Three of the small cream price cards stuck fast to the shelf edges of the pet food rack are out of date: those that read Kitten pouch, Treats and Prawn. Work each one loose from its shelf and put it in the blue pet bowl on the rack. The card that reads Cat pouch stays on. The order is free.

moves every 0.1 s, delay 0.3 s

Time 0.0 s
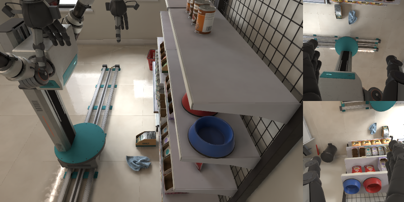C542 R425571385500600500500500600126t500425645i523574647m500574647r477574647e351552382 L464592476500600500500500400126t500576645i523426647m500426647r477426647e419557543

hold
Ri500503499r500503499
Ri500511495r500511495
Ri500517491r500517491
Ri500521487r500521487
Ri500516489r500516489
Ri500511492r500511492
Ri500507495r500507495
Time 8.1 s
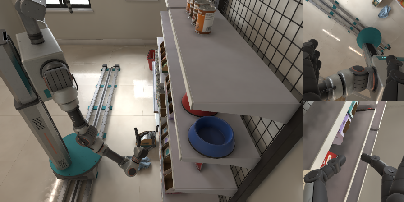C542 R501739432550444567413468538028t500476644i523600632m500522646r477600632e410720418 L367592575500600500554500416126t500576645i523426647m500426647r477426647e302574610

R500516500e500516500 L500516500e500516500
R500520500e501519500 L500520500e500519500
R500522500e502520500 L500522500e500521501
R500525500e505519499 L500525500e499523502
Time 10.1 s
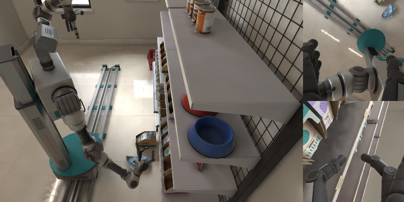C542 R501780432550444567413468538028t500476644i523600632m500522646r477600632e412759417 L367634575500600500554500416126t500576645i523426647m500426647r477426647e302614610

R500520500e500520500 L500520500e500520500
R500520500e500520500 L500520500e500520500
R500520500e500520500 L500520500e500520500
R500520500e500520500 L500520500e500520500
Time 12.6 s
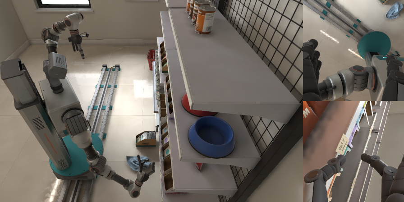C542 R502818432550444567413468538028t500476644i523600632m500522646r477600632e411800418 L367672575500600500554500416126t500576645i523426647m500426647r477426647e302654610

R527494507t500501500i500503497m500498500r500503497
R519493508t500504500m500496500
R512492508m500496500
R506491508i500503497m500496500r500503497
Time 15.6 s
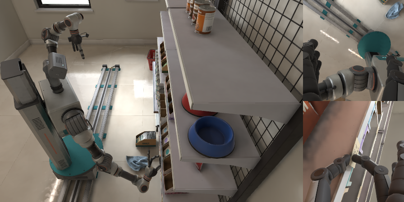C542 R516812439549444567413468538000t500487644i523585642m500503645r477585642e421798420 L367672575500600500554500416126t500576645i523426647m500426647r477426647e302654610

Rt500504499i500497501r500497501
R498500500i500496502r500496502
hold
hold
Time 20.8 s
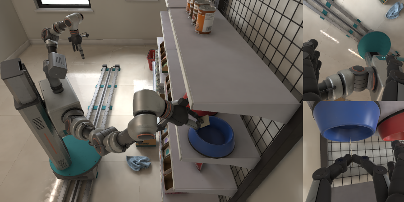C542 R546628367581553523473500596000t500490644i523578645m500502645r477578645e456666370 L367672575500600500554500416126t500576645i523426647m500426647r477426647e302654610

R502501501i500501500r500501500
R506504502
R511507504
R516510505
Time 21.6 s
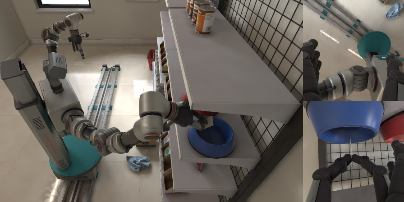C542 R551631368582553523473500596000t500489645i523578646m500503645r477578646e457668370 L367672575500600500554500416126t500576645i523426647m500426647r477426647e302654610

R513511504t500503499m500495498
R511508503501500499500t500500501m500499500
R509505502501500498500t500499500m500501500
R509504502t500498500m500502500
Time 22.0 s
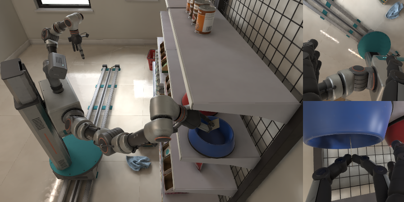C542 R559637371582553523473500596000t500489645i523578646m500503645r477578646e461671372 L367672575500600500554500416126t500576645i523426647m500426647r477426647e302654610

R509502503500500498500t500498499m500502499
R509501503t500497499m500503499
R508502502501500498500t500492500i500510495m500509501r500510495
R507503502t500491500i500517490m500510501r500517490
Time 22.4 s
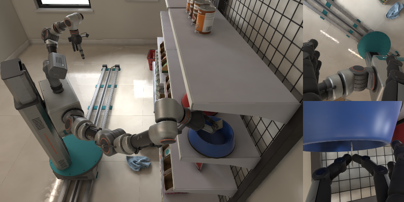C542 R563640372583551523473500596000t500487645i523578646m500505646r477578646e462672373 L367672575500600500554500416126t500576645i523426647m500426647r477426647e302654610

R506504501t500492500i500517489r500517489
R504505502499500501500t500494500i500514490r500514490
R501507502499500502500i500510492r500510492
R500508501499500502500t500498500
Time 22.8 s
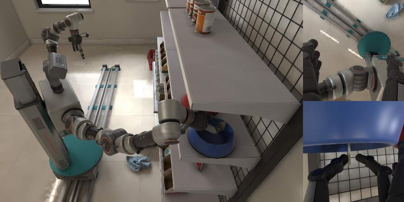C542 R567641373584549523473500596015t500480645i523589639m500513646r477589639e463673374 L367672575500600500554500416126t500576645i523426647m500426647r477426647e302654610

R500507500500500502500t500500501i500504497r500504497
R500505500500500502500t500501500
Rt500502500
Rt500503500
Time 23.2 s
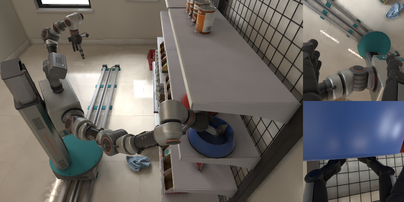C542 R567644374583552523473500596021t500476645i523601630m500515646r477601630e464674374 L367672575500600500554500416126t500576645i523426647m500426647r477426647e302654610

R500501500t500504500
Rt500505500
R500500500
R500498500t500497500m500506500
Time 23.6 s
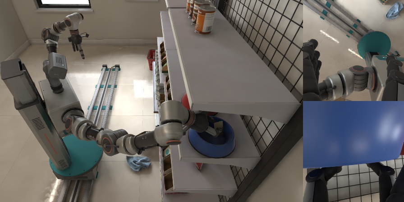C542 R567645374582553523473500596019t500478645i523603629m500515646r477603629e464674374 L367672575500600500554500416126t500576645i523426647m500426647r477426647e302654610

R498495500500500499500t500494500m500507500
R495491499
R491485496501500498500
R484482495501500497500
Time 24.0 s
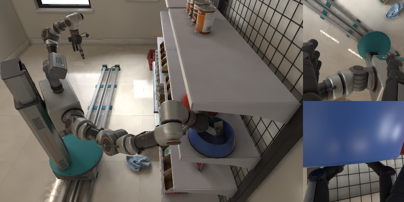C542 R567644374582553523473500596020t500480645i523603629m500518646r477603629e464674374 L367672575500600500554500416126t500576645i523426647m500426647r477426647e302654610

R473483492500500499500
R464486490e491505486
R456491491500499502500e490511483
R452497493501499502500e488517479
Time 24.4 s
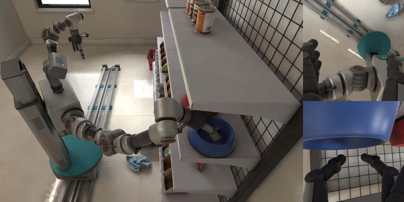C542 R562638372584550523473500596028t500476645i523603629m500522646r477603629e462672372 L367672575500600500554500416126t500576645i523426647m500426647r477426647e302654610

R450502496502499500500e487524476
R449507500503498499500e487529476
R448510503504497499500e486530478
R450512504505496498500e485531480
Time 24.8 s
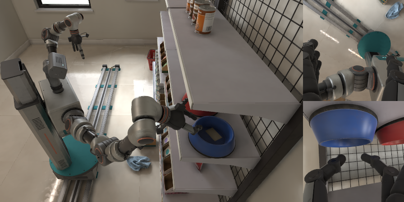C542 R542634368583551524473499596029t500476645i523603629m500522646r477603629e457677364 L367672575500600500554500416126t500576645i523426647m500426647r477426647e302654610

R455516505506495497500
R463523506507495496500
R476534508509494495500
R488544510511493493500
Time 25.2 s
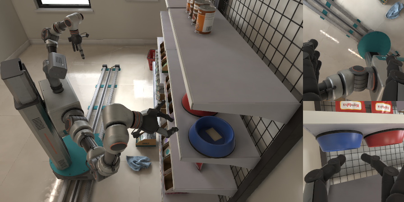C542 R520639369584545530469494595029t500476645i523603629m500522646r477603629e451691354 L367672575500600500554500416126t500576645i523426647m500426647r477426647e302654610

R495550511512492492500
R497553511513491492500e458562489
R498553512513490491500e457562496
R499553512513491491500
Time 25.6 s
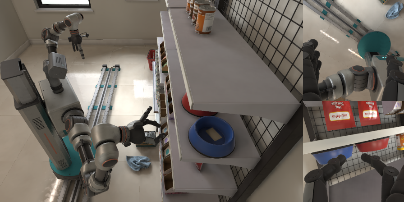C542 R511654373585532541461485591029t500476645i523603629m500522646r477603629e440712345 L367672575500600500554500416126t500576645i523426647m500426647r477426647e302654610

R500554511513491491500
R500554511513491491500
R500554512513492491500
R499554512513492490500
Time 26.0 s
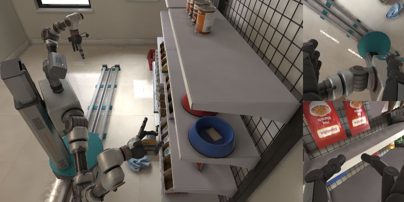C542 R510674378583515554450476583029t500476645i523603629m500522646r477603629e423739343 L367672575500600500554500416126t500576645i523426647m500426647r477426647e302654610

R499553512513492490500
R500553512513492491500
R500553513512492492500
R500552513512492491500e501540556
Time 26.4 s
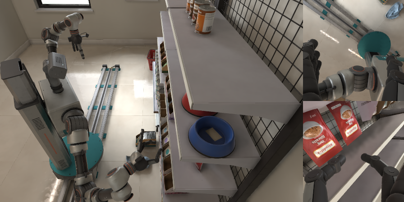C542 R509700384575488565435468569029t500476645i523603629m500522646r477603629e414766356 L367672575500600500554500416126t500576645i523426647m500426647r477426647e302654610

R500552513512492491500e503534557
R501552513512492491500
R500549512512493492500
R500544511510494493500
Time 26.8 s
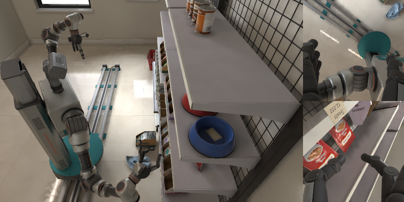C542 R509722390564466569423466554029t500476645i523603629m500522646r477603629e411787380 L367672575500600500554500416126t500576645i523426647m500426647r477426647e302654610

R500532508507495495500
R500520505504497497500
R500509502502499499500
hold
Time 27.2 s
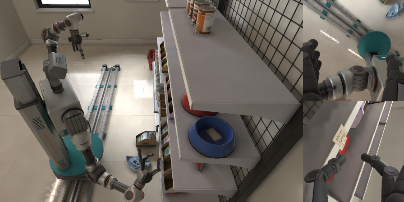C542 R508742395552447567414467540029t500476645i523603629m500522646r477603629e412796400 L367672575500600500554500416126t500576645i523426647m500426647r477426647e302654610

hold
R505499501
R512498504500501501500
R520496507500502502500e514498505
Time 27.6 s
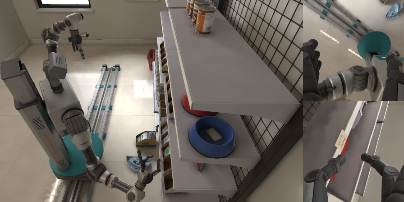C542 R508746396549444567413468537029t500476645i523603629m500522646r477603629e413797404 L367672575500600500554500416126t500576645i523426647m500426647r477426647e302654610

R527495509500503502500
R530495510500503502500
R528495511500503502500
R523494510500502502500
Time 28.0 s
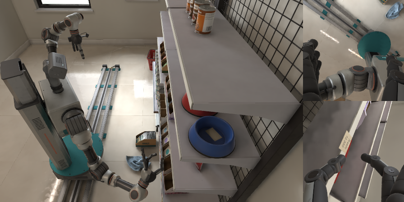C542 R515745398552445566414466539029t500476645i523603629m500522646r477603629e416797404 L367672575500600500554500416126t500576645i523426647m500426647r477426647e302654610

R519494510t500503500m500498500
R513493508t500505500m500496500
R507492507m500496500
R503491506t500505500m500496500
